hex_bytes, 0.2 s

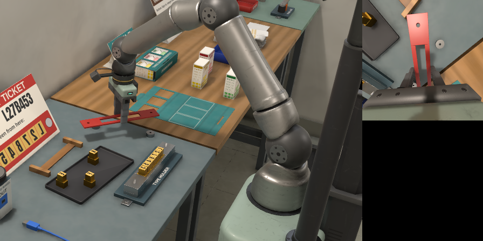R -93 940 1612, 0 100 0, -46 0 89, 41. Camera 1006, 5 50 86, 99 -10 0

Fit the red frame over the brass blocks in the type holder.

8156526CE7FB7F668DB77
